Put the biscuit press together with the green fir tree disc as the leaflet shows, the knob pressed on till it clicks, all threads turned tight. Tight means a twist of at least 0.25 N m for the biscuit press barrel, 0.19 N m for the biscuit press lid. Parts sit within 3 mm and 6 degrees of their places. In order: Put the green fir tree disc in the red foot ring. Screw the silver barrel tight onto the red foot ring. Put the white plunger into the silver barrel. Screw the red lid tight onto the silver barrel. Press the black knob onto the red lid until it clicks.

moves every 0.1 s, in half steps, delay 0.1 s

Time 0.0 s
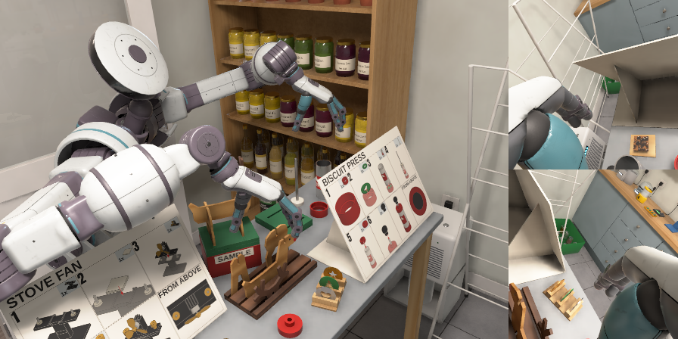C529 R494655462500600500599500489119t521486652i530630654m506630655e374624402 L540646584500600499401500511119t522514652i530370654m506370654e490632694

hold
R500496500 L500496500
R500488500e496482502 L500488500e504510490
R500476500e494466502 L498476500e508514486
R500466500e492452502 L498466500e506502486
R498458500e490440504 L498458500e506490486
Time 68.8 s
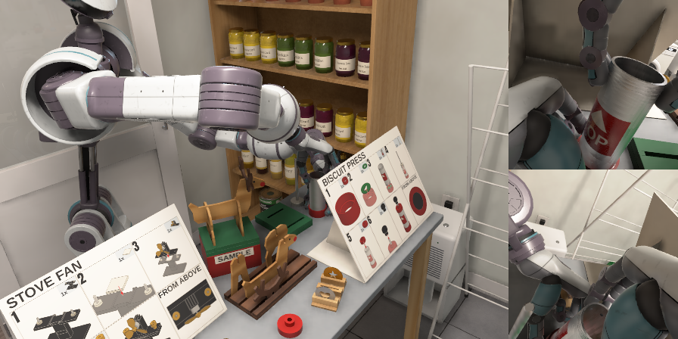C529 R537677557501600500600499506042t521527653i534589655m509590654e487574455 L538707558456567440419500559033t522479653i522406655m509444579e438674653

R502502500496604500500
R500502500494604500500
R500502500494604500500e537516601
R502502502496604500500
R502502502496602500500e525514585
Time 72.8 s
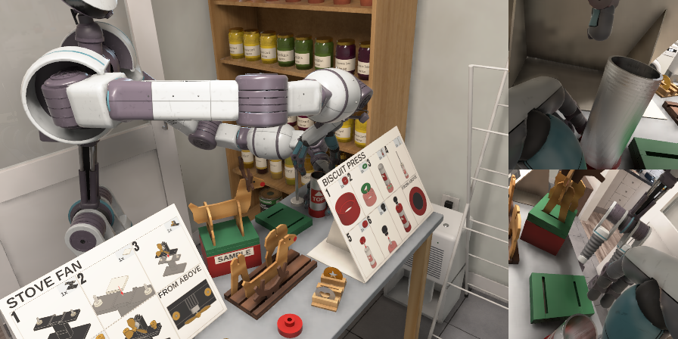C529 R536667557499600502401499489080t521508653i534608655m509610655e498584481 L538707558456567440419500559033t525479653i521406655m509444579e438674653

Rt500489500i500511500m500511500
Rt500489500i500511500m500511500
Rt500489499i500510500m500511500 Lt500470494
Rt501490499i500509499m500509500
Ri499503500m500504500
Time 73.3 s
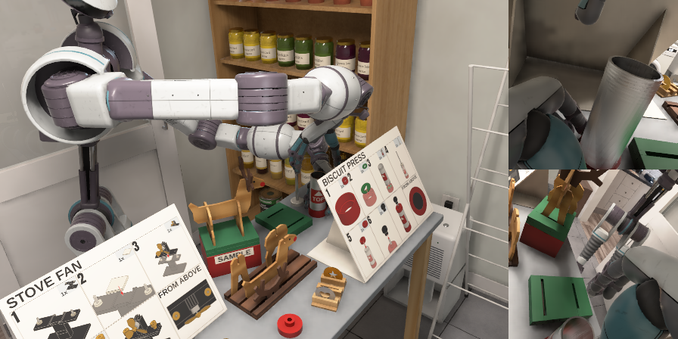C529 R536666557498600502401499489112t521492653i534624655m509625655e498584481 L538707558456567440419500559033t525479653i521406655m509444579e438674653

Rt500497499i496500500m499487500
Ri493500500m498451486
Ri492502499m498431457
Ri492502499m500445445
Ri494502499m501473457
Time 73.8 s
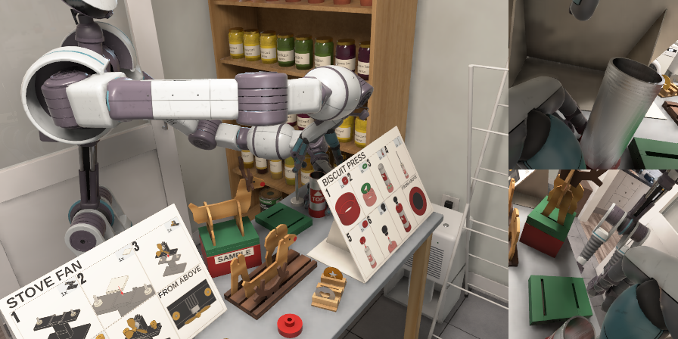C529 R536666557498600502401499489097t521487652i527628654m507582641e498584481 L538707558456567440419500559033t523479653i521406655m509444579e438674653

Rm501493481
Rm501497492
Rm500499494
hold
hold
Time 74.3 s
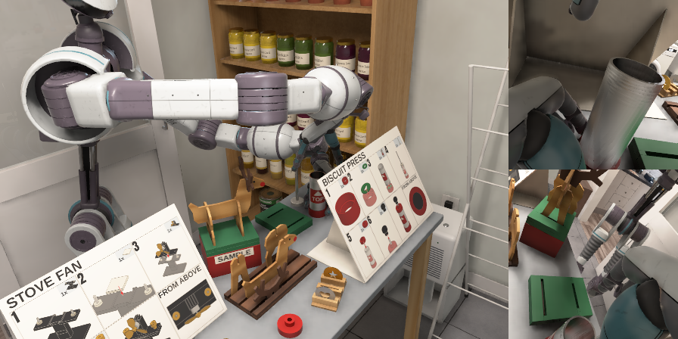C529 R536666557498600502401499489084t521487652i522629653m508554595e498584481 L538707558456567440419501559033t523479653i521406655m509444579e438674653

R500498502498502500500t500502501i500496501 Lt501471493i504528493
R490492510498510502500t500509502i500490502e500490500 Lt500486498i502514498
R479484523500518504500t500513502i500487502 Lt501500500i500500501
R465472535500530504500t500514501i500488501 L500500500500502500500t501500500i500499500
R453462547500540504500t500510500i500489500 Lt501500500
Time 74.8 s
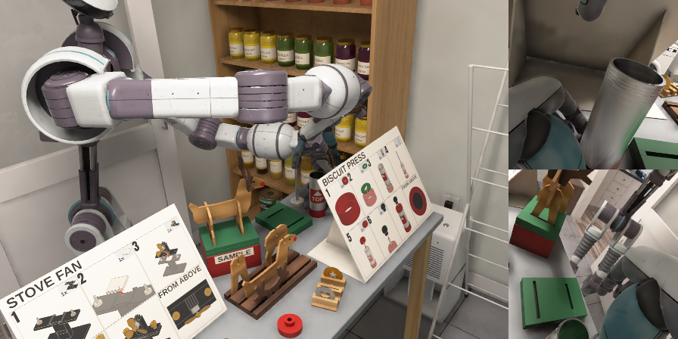C529 R533664561497600501400497499069t521497654i522618655m508554593e498582480 L538707558456567440419501559036t523480653i521405655m509444579e438674653

R446456556500548506500t500509500i500489500 Lt500501500i500500499
R446464556502548508500t500509500i500489500 L498500500t500501500i500499500
R461494539502534506500t500510500i500489500 Lt500505500i500495500m500500501
R481522519502518504500t500509500i500489500 L500498500498500500500t499506500i500493500m500501506
R494524506t500508500i500489500 L502490502496500502500t499504500m500500507
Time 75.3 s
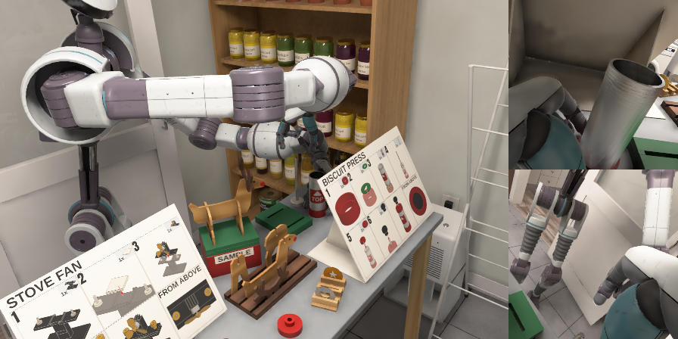C529 R521657573494600502406494533048t521510654i522603655m508554593e496580476 L538707558456567440420501560039t523483654i521403655m509444579e438674652

R500510500502502502500t500508500i500489500 L502478504492500504500t499501500i500498500m500500507
Rt500509500i501489500 L502470504490500506500t499499500i500501500m500500507e506492506
R498500500t500509500i501489500 L498472502490500508500m500501506
Rt500510500i501494500 L498472504490500510500m500501505
Rt500511500i501494500 L500472504490500510500
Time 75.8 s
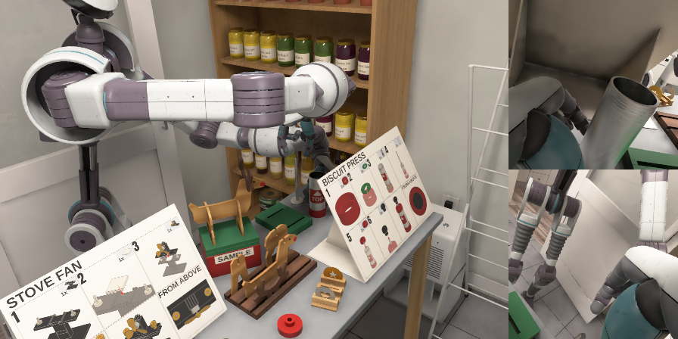C529 R521660573493600503407492536027t521523654i522586655m508554593e496582475 L538701558453561436420501560044t521486653i521398655m509445590e439673653

Rt500511500i500496500 L502474502492500508500
Rt501506498i501491498m500500499 L500480502494500506500
Rt500501500i500498500m501500500 L500488502
Rt500502500 L500496500498500500500
Rt501508499i501495499m500500499
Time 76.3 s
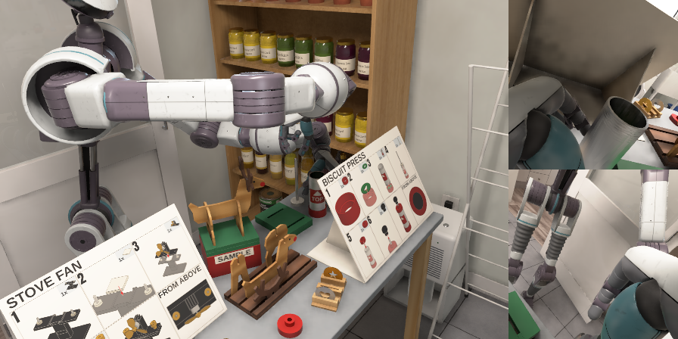C529 R521660573493600503407492536011t522534653i524578654m509554592e496582475 L538695559449553432420500560043t521486654i521399655m509446593e440673653

Rt500501500i500501500m499500500
R502502500t499500500 Lt500499500i500502500
R504516500m500500501 L498500500t500495500i500505500
R504532500 L498502500
R504538500 L498502500i500505500
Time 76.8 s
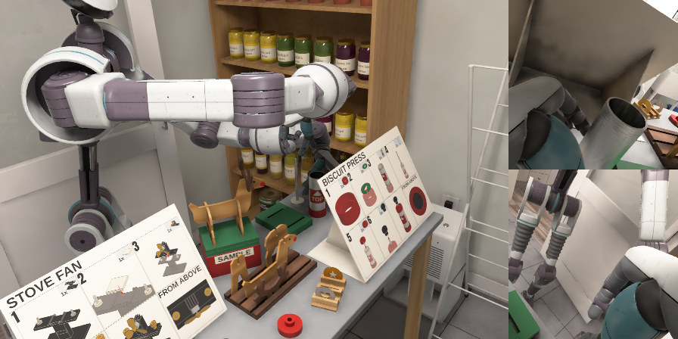C529 R521661573493600503407492536009t521537653i524579655m508554593e496583475 L538694559450553432420500560041t521485654i521400655m509446593e439673653

R504534500e502510506 Lt500496500i500505500
R502530500 L500500500t500496500i500505500
R498526500 Lt500496500i500499500
R498516502 Lt500496500i500498500
R500506502 Lt500496500
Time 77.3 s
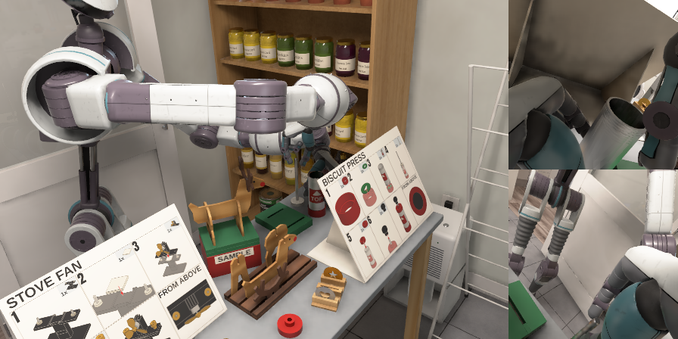C529 R521671573492600503407492536009t521536653i524579655m509554593e497587477 L537695559450553432420500560032t521478654i521405655m509446593e439673653

Lt500496500
Lt500500499
Lt501494499i501508499m500500499
Lt501484496i502518497m500500496
Rt501502500 Lt502473494i504527494
Rt500505500i500497500 Lt502472493i504527494m500500496
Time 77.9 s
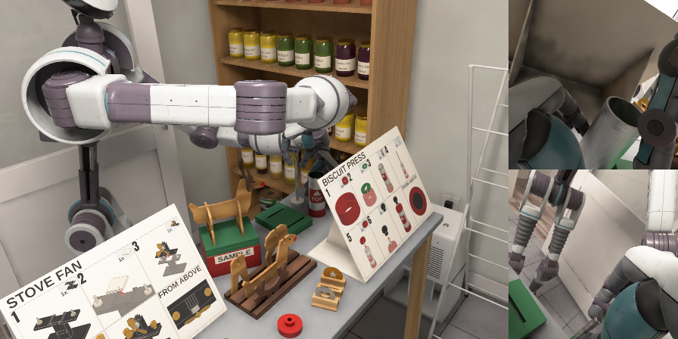C529 R522671574493600503407492536009t521536653i524579655m509554593e497587477 L537695559450553432420500560027t521473653i522407654m509446590e439673653

Rt500506500i500496500 Lt502471493i504528494m500500496
Rt500506500i500496500 Li504528493m500500496
Rt500505500i500495500 Lt503471492m500500496
Rt500505500i500496500 Lm500500496
Rt500505500i501495500
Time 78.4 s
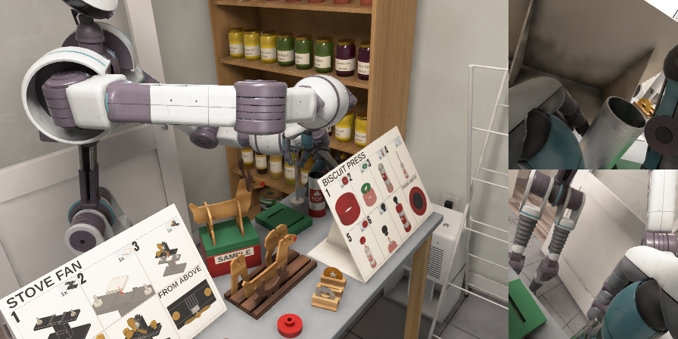C529 R522671574493600503407492536001t521543653i524575655m509554593e497587477 L537695559450553432420500560026t521472653i522408654m509446585e439673653

Rt500500499i500497500 Lm500500496
Rt501511496i502489496m500500498
Rt503521492i504479492m500499496
Rt503530488i505473488 Lm500499498
Rm500500496
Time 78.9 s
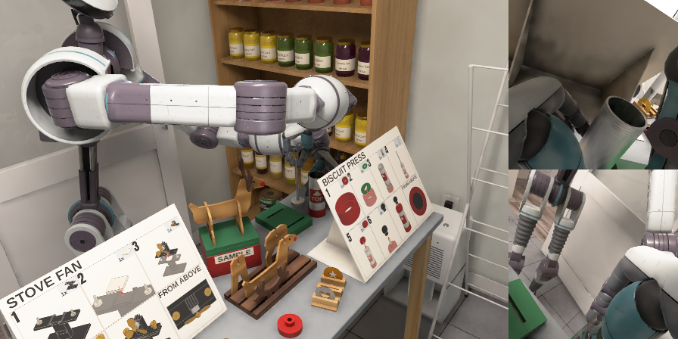C529 R522671574493600503407492536000t521546653i525570655m509554591e497587477 L537695559450553432420500560025t521472653i522408654m509446580e439673653

Rt504528489m500500496
Rm500500496
Rt506527489m500500496
hold
R500486500m500500496
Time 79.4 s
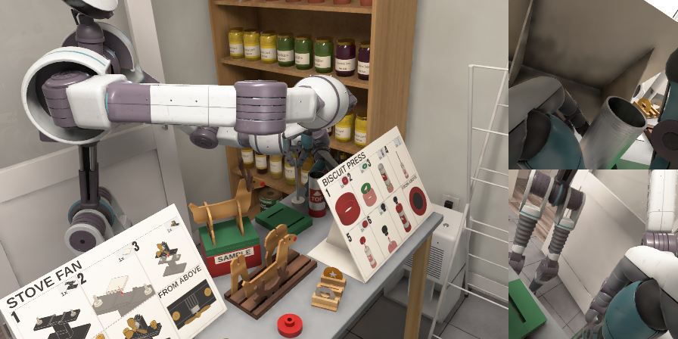C529 R522671574493600503407492536000t520548653i526570655m509554584e497587477 L537695559450553432420500560026t521472653i522408654m509444578e439673653

R500462500
R500434500500496498500m500500497
R498410500500490498500t507527489m500501498
R500396498498486496500
R502390498498484496500m500502498e496436508
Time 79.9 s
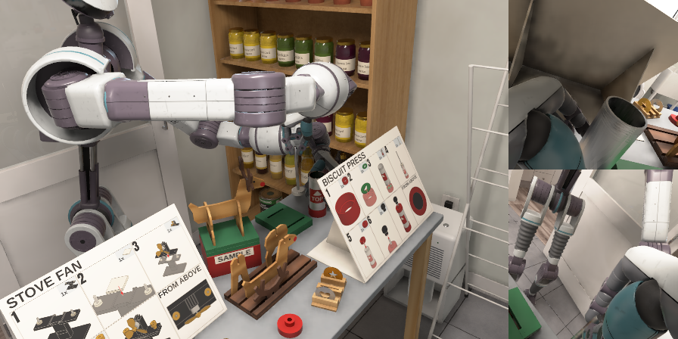C529 R522655574494600503405494532000t520547653i526570655m509554580e496577476 L537695559450553432420500560026t521472653i522408654m509444578e439673653

R512394486498482496500
R527404463498482496500
R538426447498484496500
R546448441498486496500
R540472449498488498500
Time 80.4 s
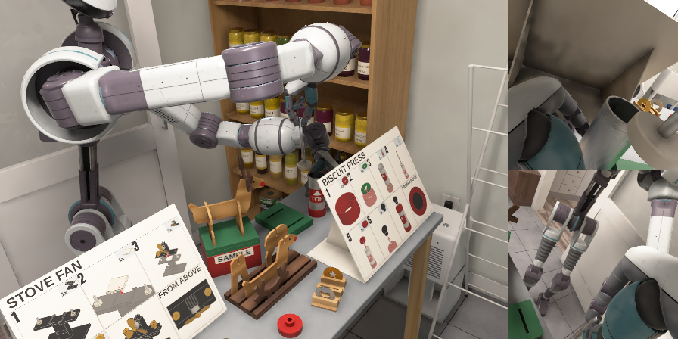C529 R527631567498600501402498518000t521547653i526570655m509556579e494567475 L537695559450553432420500560026t521472653i522408654m509444578e439673653

R529494463498492498500
R515508480
R508514492498498498500
R504518496
R502520498498500500500
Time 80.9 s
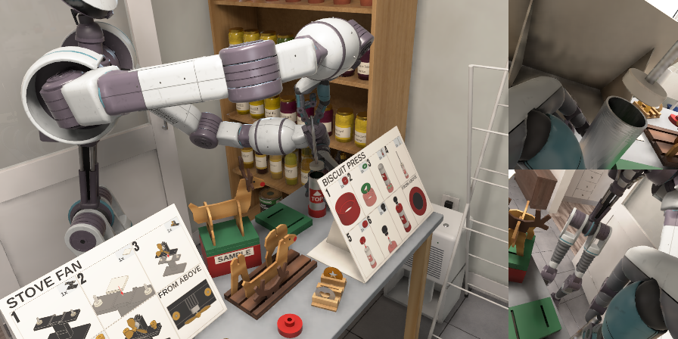C529 R533629558500600501401500511000t521547653i526570655m509556578e494566473 L537695559450553432420500560026t521472653i522407654m509444578e439673653

R500514500t508527489
hold
hold
R500500500
hold
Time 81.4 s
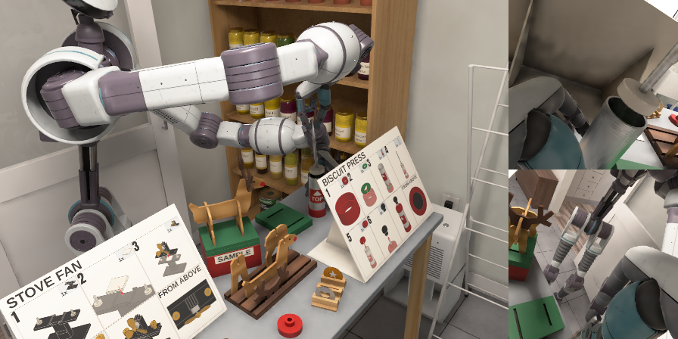C529 R534632558500600500401500511000t522547653i526570655m509556578e494567474 L537695559450553432420500560026t521472653i522408654m509444578e439673653

R500506502
R500514504
R500514504
R500506502
hold
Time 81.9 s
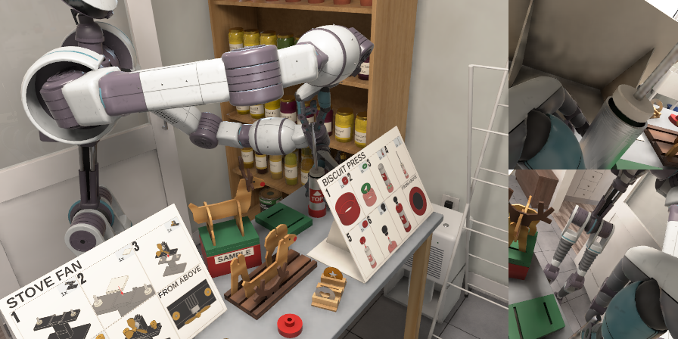C529 R534634558500600500401500511000t522547653i526570655m509556578e495569474 L537695559450553432420500560026t521472653i522408654m509444578e439673653

hold
R500500502
R502500504
hold
hold
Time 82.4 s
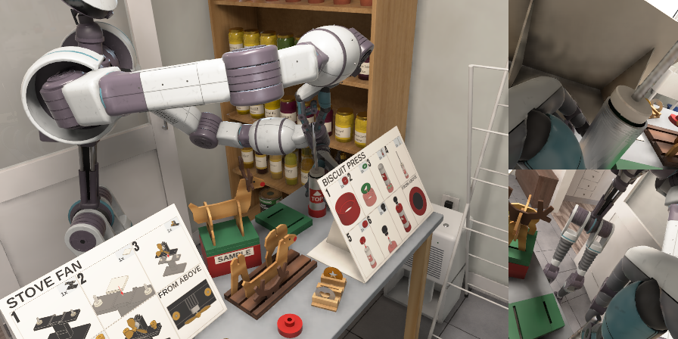C529 R534634559500600500401500511000t522547653i526570655m509556578e495569475 L537695559450553432420500560026t521472653i522408654m509444578e439673653

hold
R498498500
R498500502
R498502502
R500506500
R500506500
